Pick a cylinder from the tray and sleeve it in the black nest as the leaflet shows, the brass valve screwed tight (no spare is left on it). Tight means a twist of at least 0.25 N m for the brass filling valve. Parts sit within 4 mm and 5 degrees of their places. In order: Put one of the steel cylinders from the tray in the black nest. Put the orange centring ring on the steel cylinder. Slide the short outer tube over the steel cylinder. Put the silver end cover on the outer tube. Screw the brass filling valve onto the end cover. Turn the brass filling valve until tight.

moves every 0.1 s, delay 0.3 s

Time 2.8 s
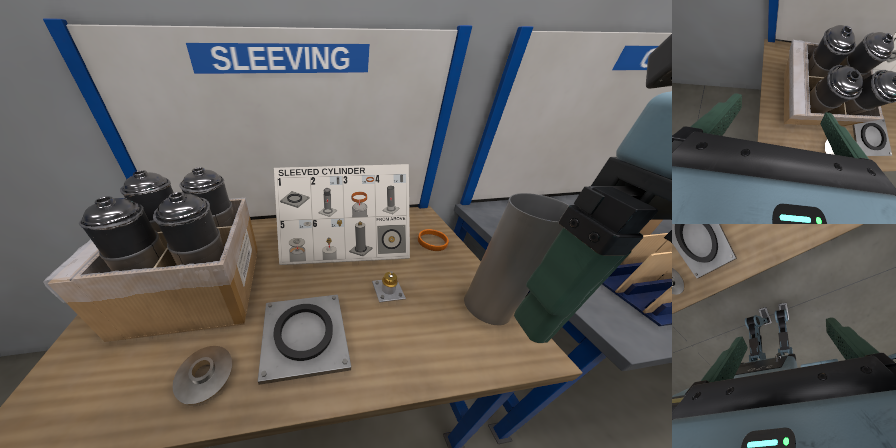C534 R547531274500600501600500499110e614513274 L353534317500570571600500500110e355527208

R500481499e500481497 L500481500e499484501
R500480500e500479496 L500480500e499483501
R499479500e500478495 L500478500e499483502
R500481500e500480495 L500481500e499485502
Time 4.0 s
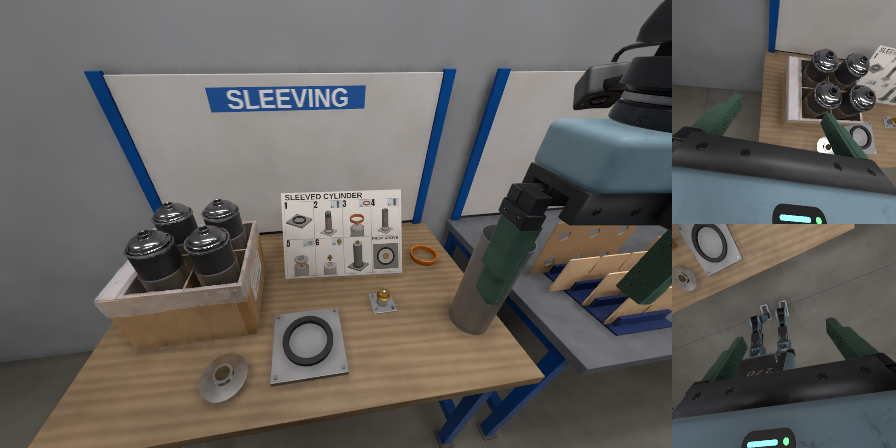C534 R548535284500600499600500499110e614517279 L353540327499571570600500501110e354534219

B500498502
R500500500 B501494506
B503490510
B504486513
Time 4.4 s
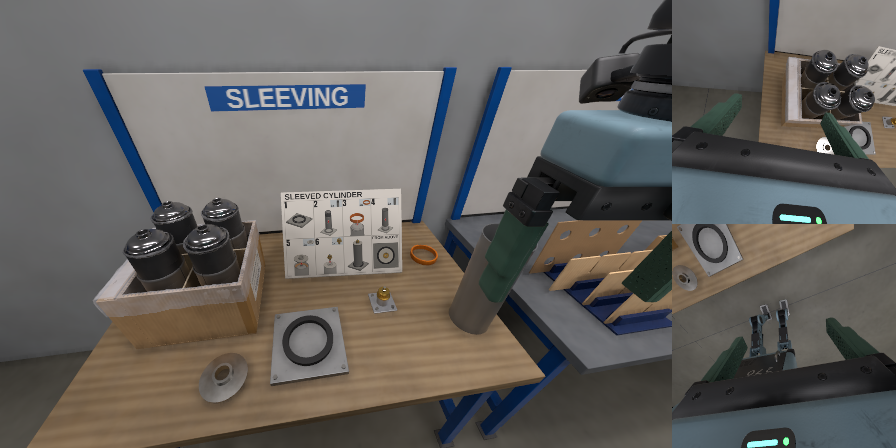C534 R548534284500600499600500499110e614517279 L353538327499571571600500501110e354534219

B504483516
B504479520
B505476523
B507474525
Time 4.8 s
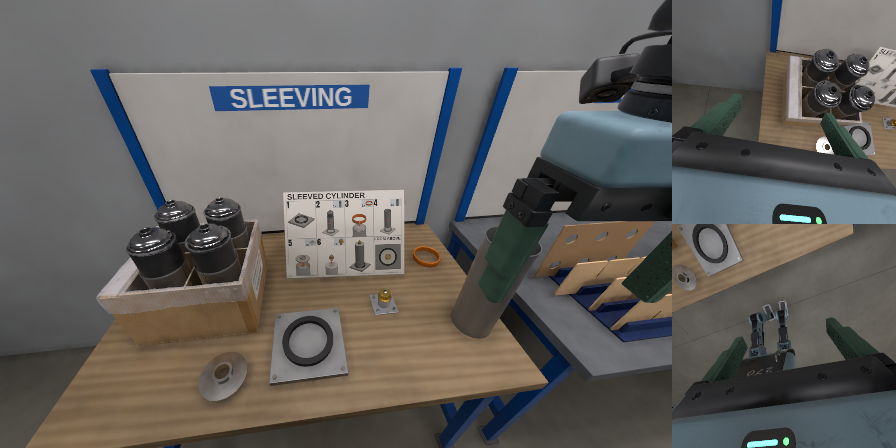C534 R548534284500600500600500499110e614517279 L353538327499571571600500501110e355534219

B508471528
B508469530
B508466533
B509465534
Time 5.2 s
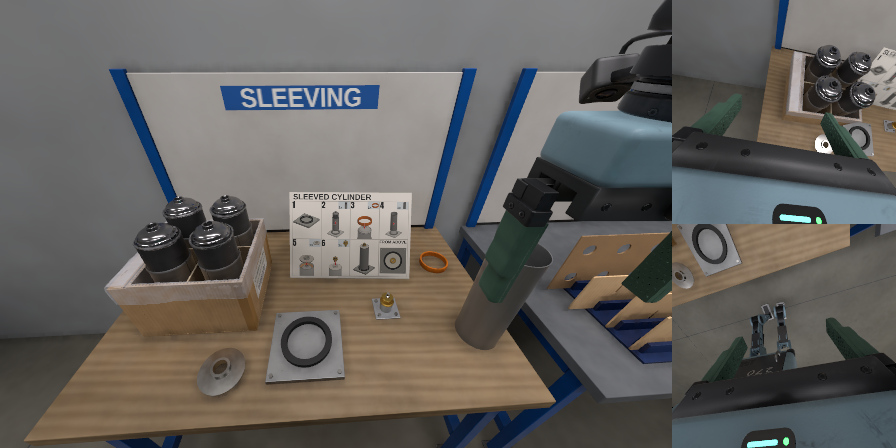C534 R548534284500600500600500499110e614517279 L353538327499571571600500501110e355534220

B509463536
B510462537
B510462537
B510462537
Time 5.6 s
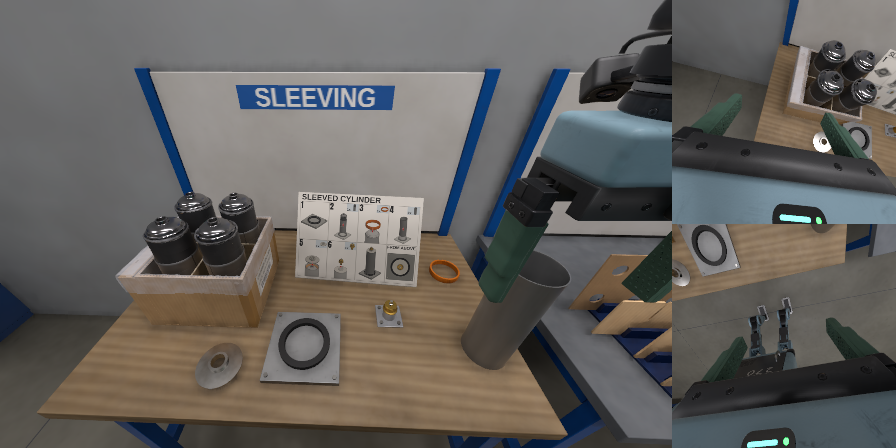C534 R548534284500600500600500499110e614517279 L353538327499571571600500501110e354534219

B509462537
B509463536
B509464535
B509465534
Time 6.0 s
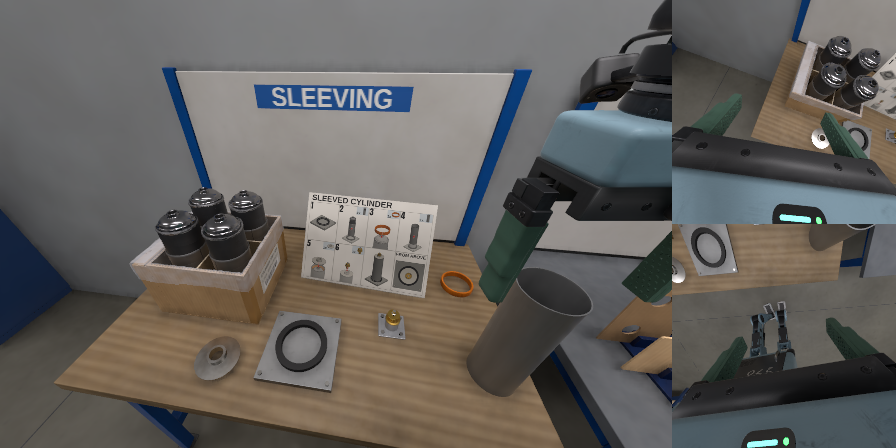C534 R548534284500600499600500499110e614517279 L353538327499571571600500501110e354534219

B509467532
B508469530
B507472527
B506474525
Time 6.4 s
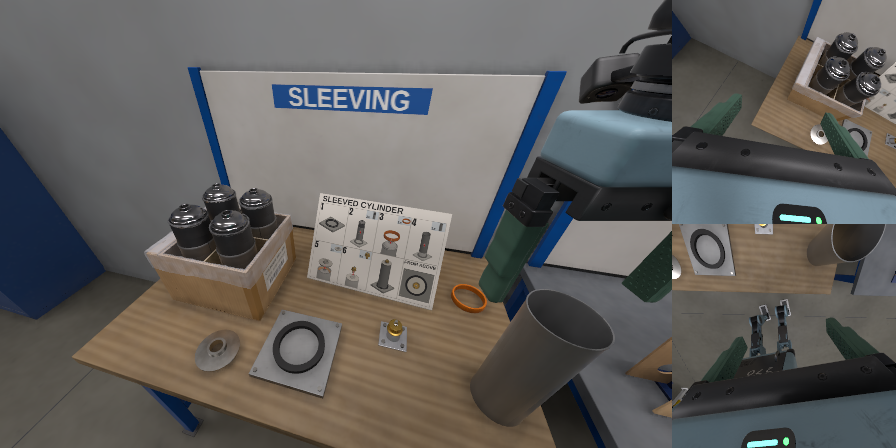C534 R548534284500600499600500499110e614516279 L353538327499571571600500501110e354534219

B505477522
B504481519
B504484515
B503488512
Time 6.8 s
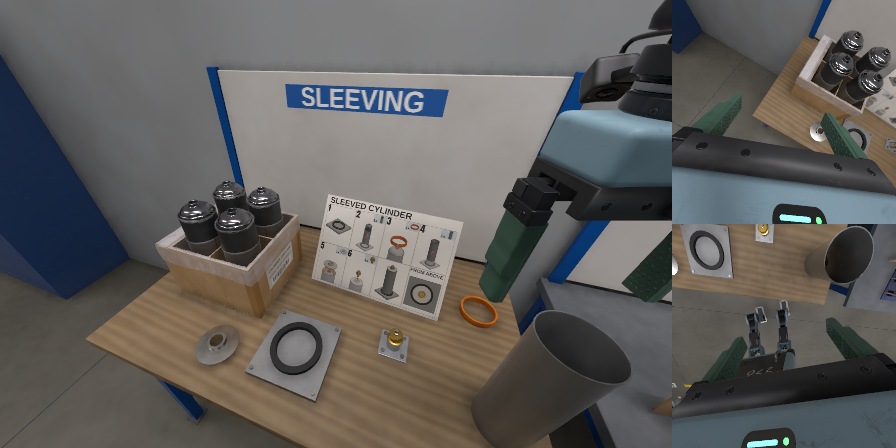C534 R548534284500600499600500499110e614517279 L353538327499571571600500501110e354534219

B502491508
B501495505
hold
hold
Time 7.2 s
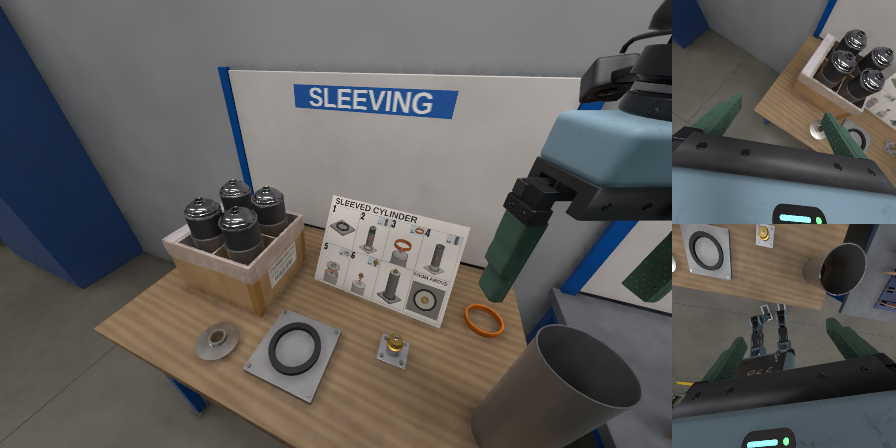C534 R548534284500600499600500499110e614517279 L353538327499571571600500501110e354534219

hold
hold
hold
R493511504501495500500e500499500 L513505506499499500500
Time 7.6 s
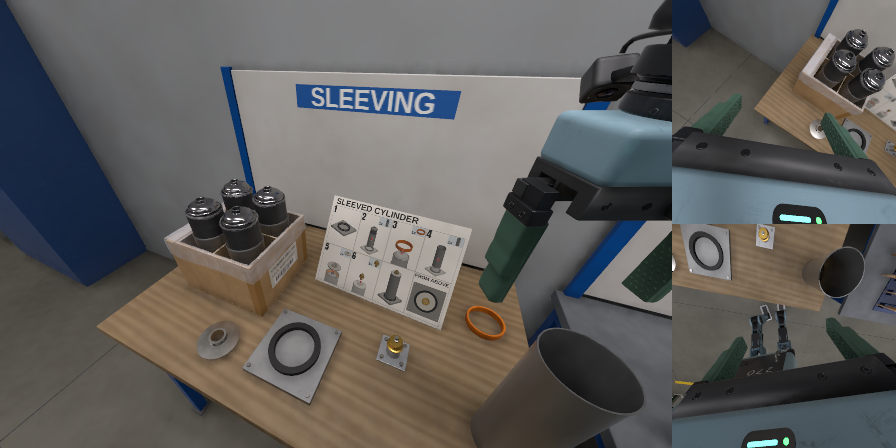C534 R548534284500600500600500499110e614517279 L353538327499571571600500501110e354534219

R484524509502490500500e498496500 L525511513
R476535515504486500500e495494502 L536518520498498500500e502544543
R471541518505483501500e489500508 L544519524497497500500e509546554
R469545519505481502500e485513517 L550520526497497500500
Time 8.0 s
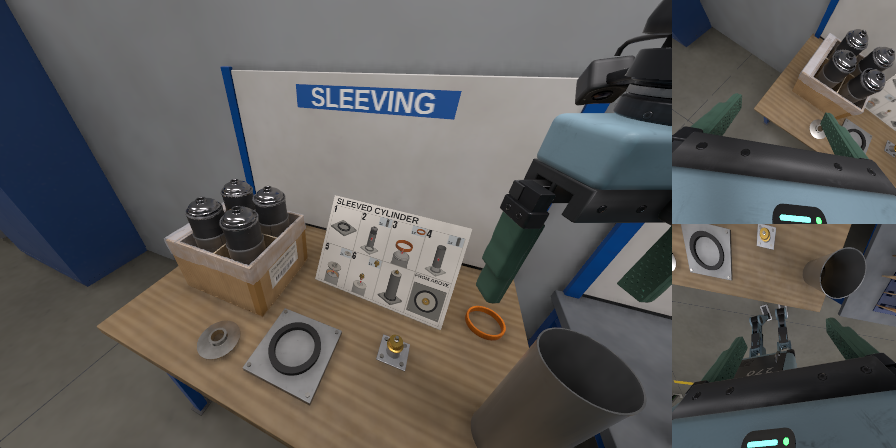C534 R546536284500600500600500502110e614516279 L355539328499571570600500501110e354535221

R468546519505481502500e482520521 L551519526498498500500
R468547518505481502500e480524521 L551521526498498500500e518518543
R467545517505481503500e479527520 L549521525497497500500
R467546518505480503500e480528518 L549520525497497500500
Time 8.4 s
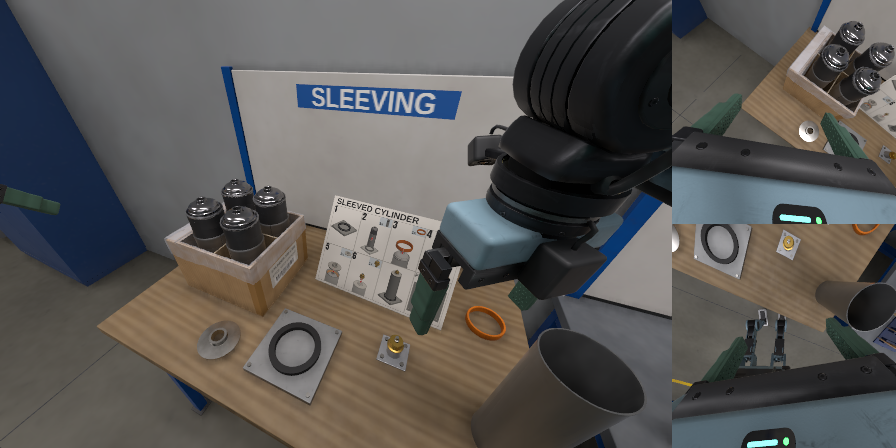C534 R535553291498600506597500525110e610517283 L373547337497574568600500505110e358553241

R467547518504480503500e480528516 L550522525497498499500
R467545518504481504500 L550521525497498499500
R468543517504482504500 L549521525498497500500
R473537513504485503500 L549521525498497500500
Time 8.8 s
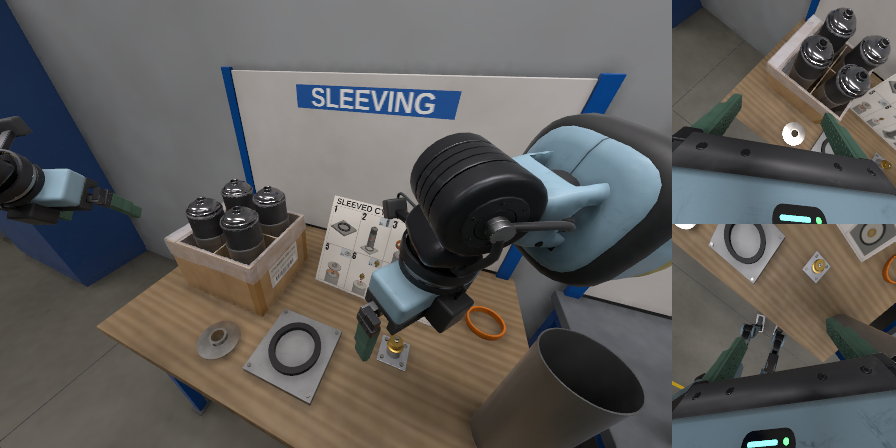C534 R521573299493599511585500552110e601528291 L395556348494577564600501509110e367560260

R480527510503489503500 L548520524497498499500
R489514506502494502500 L549521524497498499500
R497505502 L547520524498497500500
L541516520499498500500
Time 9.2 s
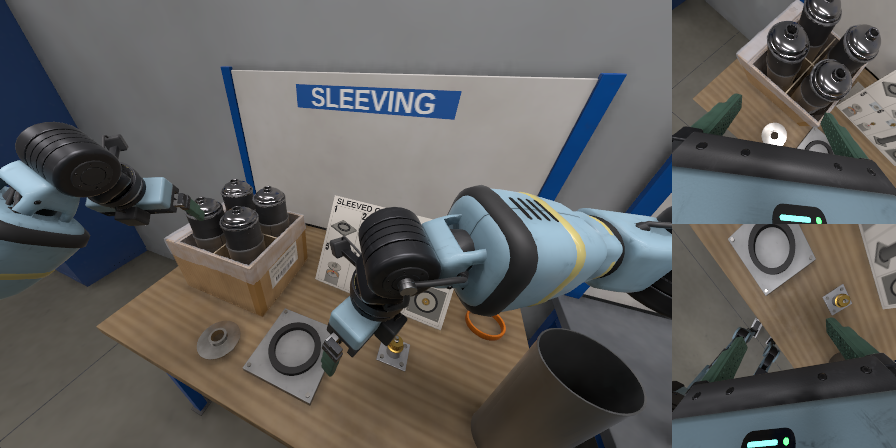C534 R508592306486598514569500572110e592540296 L416565360492579561599500513110e381565276

R500500500 L530512514499499500500
L515506507
L504502502
L499501500500500499500
